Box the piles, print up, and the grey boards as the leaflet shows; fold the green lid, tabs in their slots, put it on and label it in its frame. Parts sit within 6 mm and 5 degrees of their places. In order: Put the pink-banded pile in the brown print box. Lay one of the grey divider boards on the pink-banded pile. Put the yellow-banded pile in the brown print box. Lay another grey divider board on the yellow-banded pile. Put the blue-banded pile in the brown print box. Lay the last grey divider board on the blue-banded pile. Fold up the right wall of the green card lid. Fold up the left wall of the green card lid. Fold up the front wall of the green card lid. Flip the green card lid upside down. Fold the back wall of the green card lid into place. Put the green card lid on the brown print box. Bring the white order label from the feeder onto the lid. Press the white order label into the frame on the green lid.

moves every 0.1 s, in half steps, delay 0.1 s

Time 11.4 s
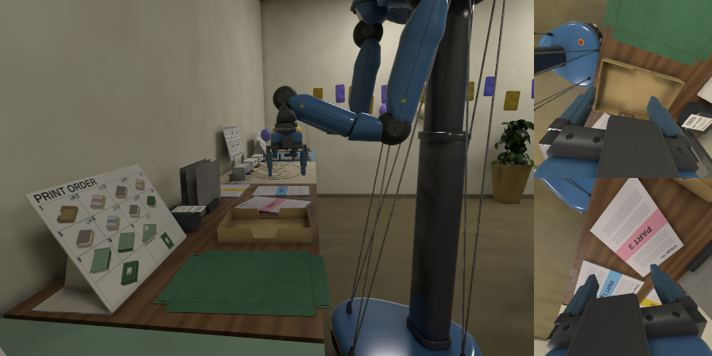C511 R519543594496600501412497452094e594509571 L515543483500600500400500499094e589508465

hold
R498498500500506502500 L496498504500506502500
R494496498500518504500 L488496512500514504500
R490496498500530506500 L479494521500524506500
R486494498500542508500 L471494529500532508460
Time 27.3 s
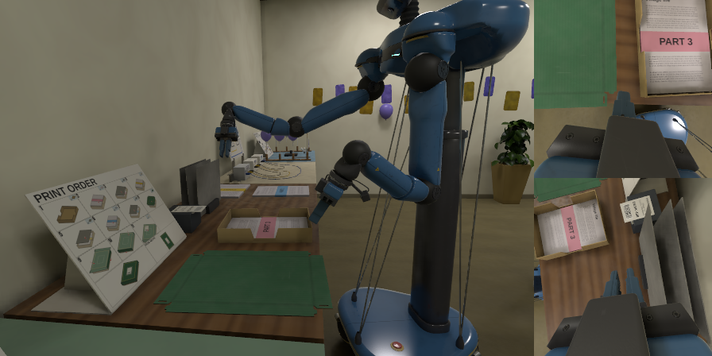C511 R450537576491587451401497514015e532508598 L530574463451586514528500596000e623559486

B529495498
B526496499
B521496499
B515497500
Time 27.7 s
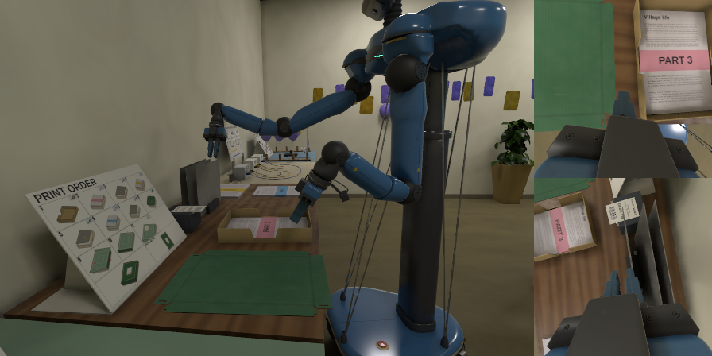C511 R437537579490587451401498515015e520508600 L516575465451586515529500596000e610559488

B508499500
hold
hold
hold
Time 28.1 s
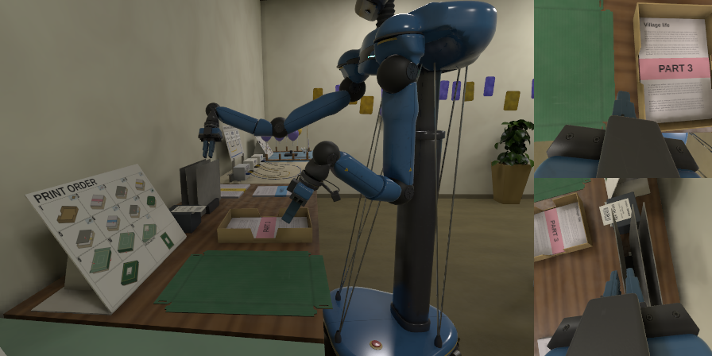C511 R433537580490587451401498515015e515508601 L512575466451586515529500596000e606559488

hold
hold
hold
hold
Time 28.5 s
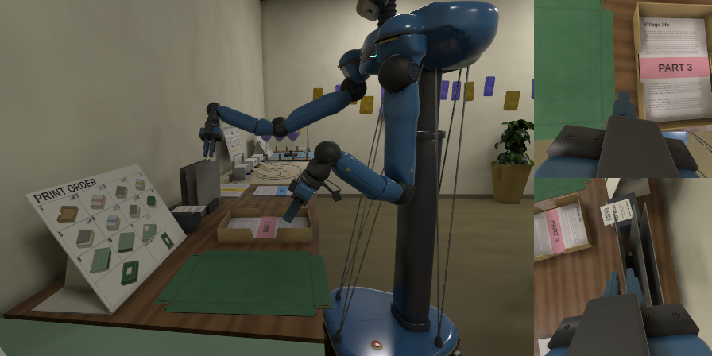C511 R433537580490587451401497515015e516508601 L512574466451586515529500596000e606559488

hold
hold
hold
R500516500
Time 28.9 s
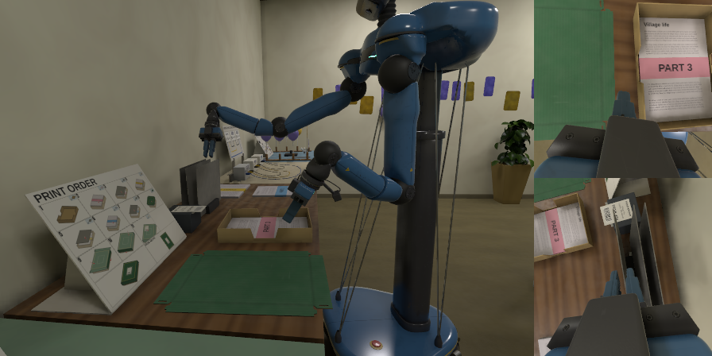C511 R433537580490587451401497515015e516508601 L512574466451586515529500596000e606559488

R500532502
R500534502
R502530502
R500528500
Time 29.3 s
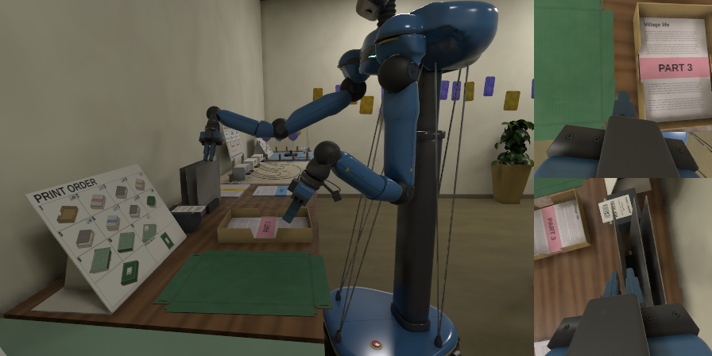C511 R433542580490587451401497515015e516510601 L512574466451586515529500596000e606559488

R500526500
R500516500
R500504500500500500485
hold
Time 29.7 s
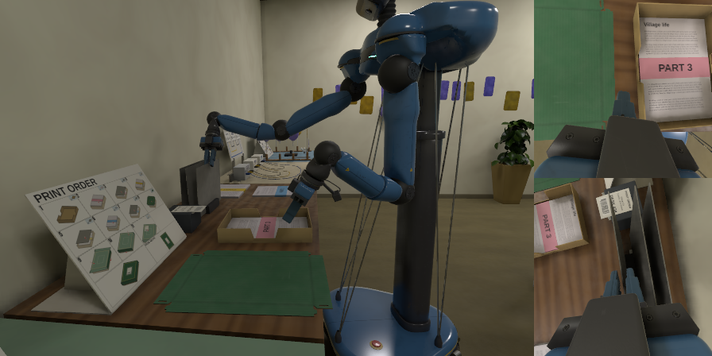C511 R433547580490587451401497515015e517511601 L512574466451586515529500596000e606559488

hold
hold
hold
hold
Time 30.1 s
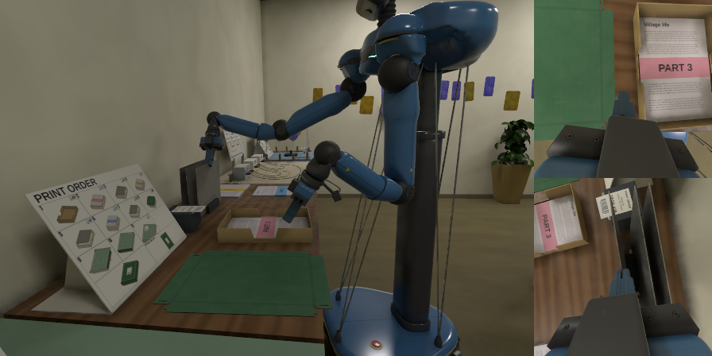C511 R433547580490587451401497515001e517511601 L512574466451586515529500596000e606559488

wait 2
R500496500
R500476500
R500454500
R500442500
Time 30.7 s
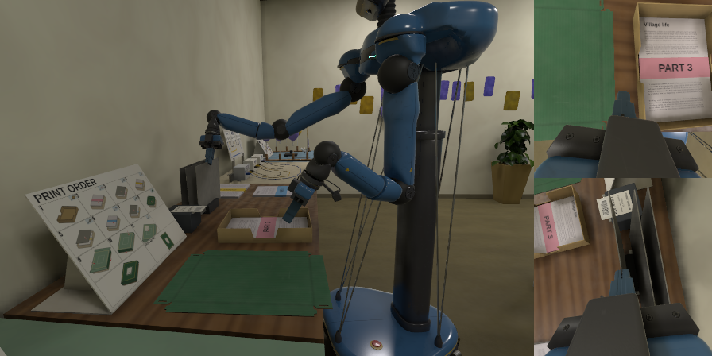C511 R433544580490587451401498515001e517511601 L512575466451586515529500596000e606559488

R502440498498502500500
R512454492494512496500
R519470483488526494500
R529484475480536493500
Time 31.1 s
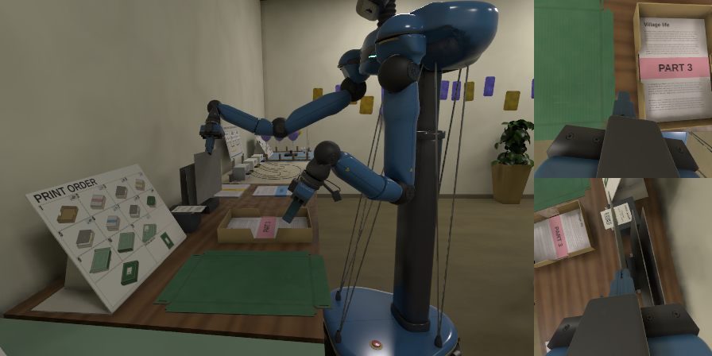C511 R435533579488585449402500522001e516509601 L512574466451586515529500596000e606559488

R535490473478542491500
R539492471476544489500
R541490467474544487500
R545492464471542485500
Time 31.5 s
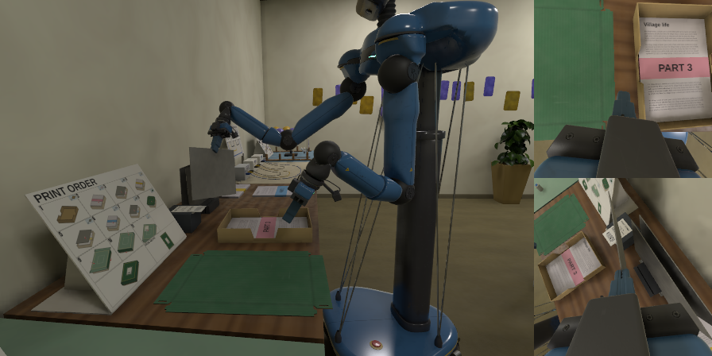C511 R442531573476577441415512551001e525523601 L512574466451586515529500596000e606559488

R551496460471540485500
R558500456469540485500
R564504454467538483500
R568512452465534481500
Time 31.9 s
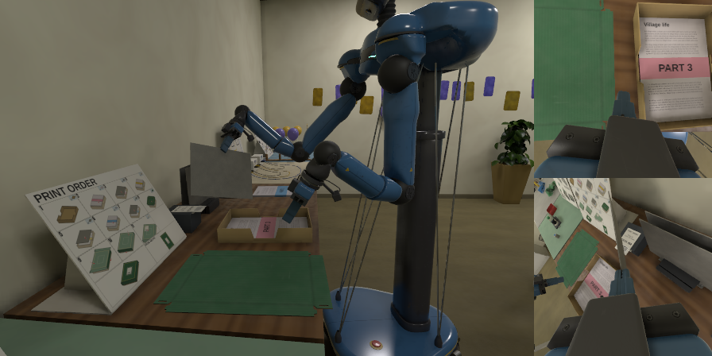C511 R454530563464566434437534569001e537537598 L512575466451586515529500596000e606559488

R572520447465532479500
R574530447463532477500
R574540447463530477500
R574548447465526479500
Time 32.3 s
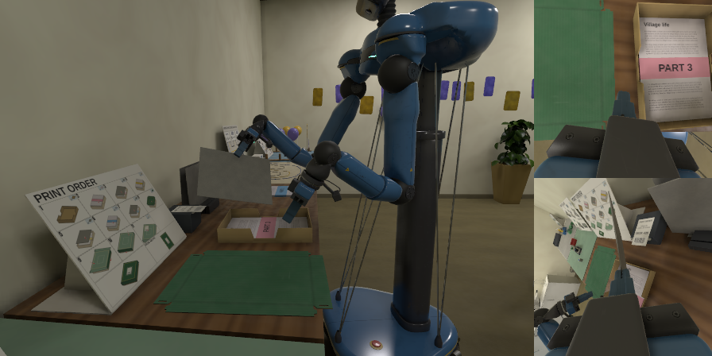C511 R470536552455553428463562569001e557550594 L512575466451586515529500596000e606559488

R572554449465524479500
R572562451467522479500
R570564453469520481500
R566566456469516481500
